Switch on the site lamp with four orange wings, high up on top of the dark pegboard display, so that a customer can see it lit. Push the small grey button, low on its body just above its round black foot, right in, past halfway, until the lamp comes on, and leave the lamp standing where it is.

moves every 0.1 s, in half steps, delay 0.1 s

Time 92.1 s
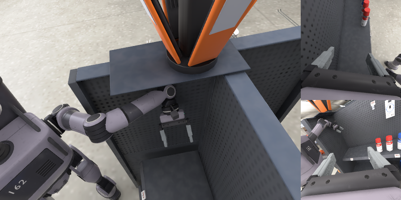C552 R352679208587507550547520414094e273721228 L509685337516574434401515493094e440639334

hold
R500494500 L500494500
R500480500e500482500 L500480500e500482500
R500464500e500464500 L500464500e500464500
R500456500e500456500 L500456500e500456500
R500462500e500460503 L500462500e500460500
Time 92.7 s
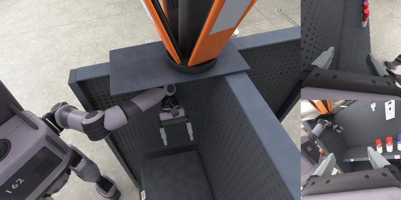C552 R352672208587507550547520414094e274715227 L509678337516574434401515493094e440633334

R500474500e500470503 L500474500e501470499
R500490500
hold
hold
hold
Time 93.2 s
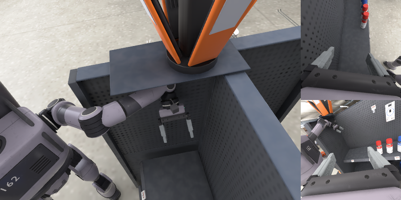C552 R352669208587507550547520414094e273711228 L509675337516574434401515493094e440629334

hold
L508498476501500501500
L516496448504498502500
L519492419504496502500
L518482400503496503500
L513472394503494503500
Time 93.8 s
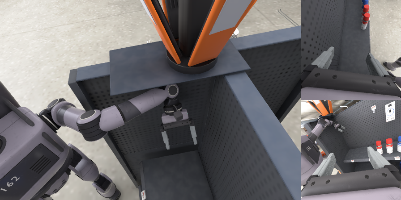C552 R352669208587507550547520414094e273711228 L512673324516575436401514492094e438631329

L504460397501492501500
L495444405500492500500
L488428417500490500500e467474481
L481412439500486500500
L477402462500484500500
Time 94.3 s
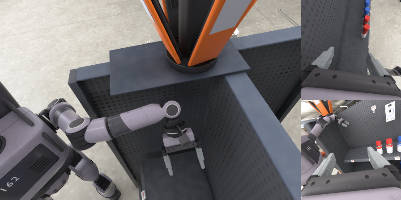C552 R352669208587507550547520414094e273711228 L512659299520577439402513484094e429627322

L475396490499482499500
L474394513499480499500
L471398534499480499500
L472402547499480499500e469454517
L471408558496480498500e469454520
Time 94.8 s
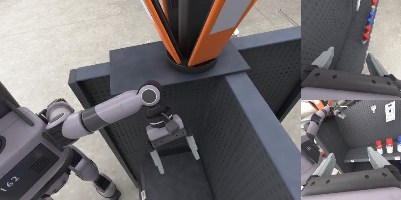C552 R352669208587507550547520414094e273711228 L504632301531576443407514467094e421616324

L469414565496480498500e470458521
L468422572494478500500
L467426577493478498500
L464432583490478498500
L464436586490480498500
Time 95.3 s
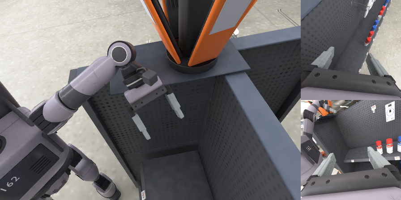C552 R352669208587507550547520414094e273711228 L496610320544572446415513448094e413606329

L463442587489480499500
L462448590487478498500e473468530
L462454593483478496500
L461458597482478495500
L465466601481476493500
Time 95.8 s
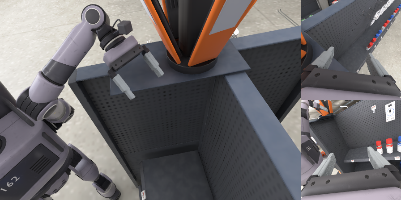C552 R352669208587507550547520414094e273711228 L486595344556563447428507431094e407598337

L469472600479476492500
L479478599478476487500e480480531
L489482596480474483500e484484527
L504486588483472481500e493490517
L517490576485470481500e501496507
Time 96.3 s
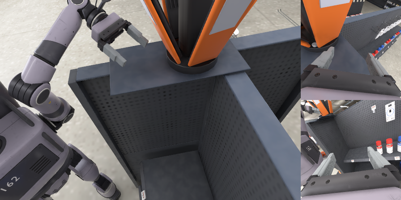C552 R351669208587507550547520414094e273711228 L480588370575545452446499416094e403594344

L526492560491472481500e506500500
L527492545495476483500
L522494531496482487500
L519496521498488491500e517510492
L509498510499494496500
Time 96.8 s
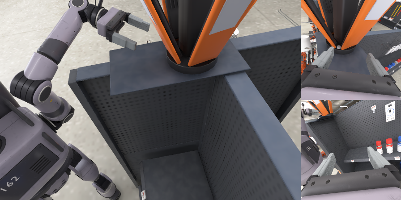C552 R352669208587507550547520414094e273711228 L486586383589530466465500406094e405595343

hold
hold
hold
hold
L501500499
hold
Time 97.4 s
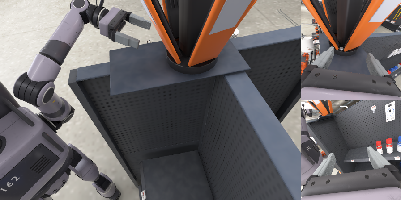C552 R352669208587507550547520414094e273711228 L486586384590529467466500406094e406595343

L501500499
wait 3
L525502480
L550504463500498500500
L566510457
L563514462
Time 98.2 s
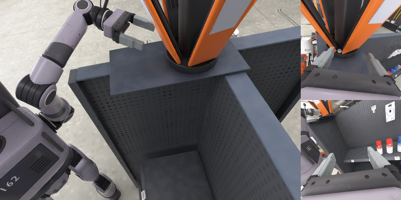C552 R352669208587507550547520414094e273711228 L493587379590529468467500406094e410598340

L548520476
L533526486
L519528494
L507526496
L500522497
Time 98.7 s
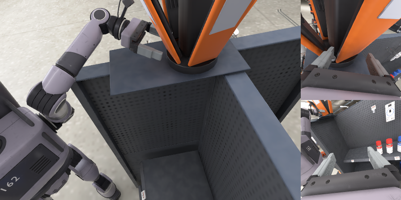C552 R352669208587507550547520414094e273711228 L504593374590529468467500406094e414601337

L499518499
L500512500
L501510501
Le496496501
hold
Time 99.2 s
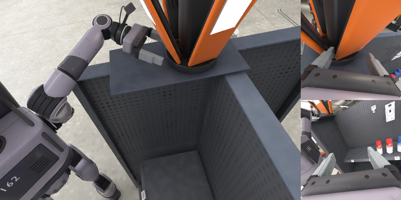C552 R351669208587507550547520414094e273711228 L503596374590528468467500406094e414602336

hold
L500504500
L500502500
L499486501
L496468504
L477458510
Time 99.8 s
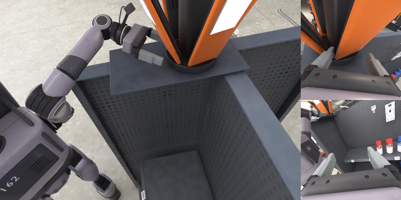C552 R352669208587507550547520414094e273711228 L503594374590529468467500406094e413601337

L454456517
L434460522
L424470525
L423478528
L428484527e478492506
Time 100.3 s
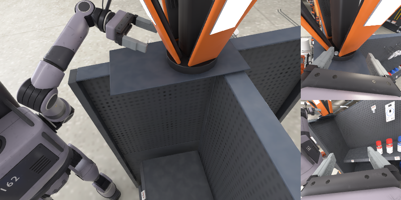C552 R352669208587507550547520414094e273711228 L488585379590529468467500406094e405596340

L445490520e490496504
L467496511
L486498505
hold
L500500500
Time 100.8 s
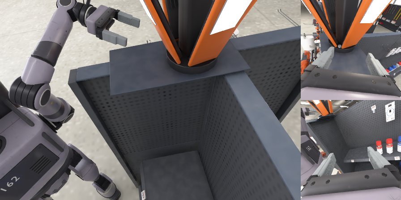C552 R352669208587507550547520414094e273711228 L477582383590529468467500406094e403596340

hold
hold
hold
hold
hold
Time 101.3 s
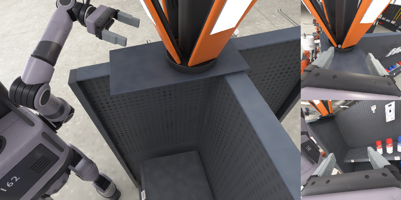C552 R352669208587507550547520414094e273711228 L478583383590529468467500406094e403596340

hold
hold
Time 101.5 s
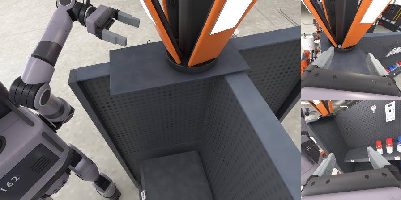C552 R352669208587507550547520414094e273711228 L478583383590529468467500406094e403596340

hold
hold
hold
hold
hold
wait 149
done
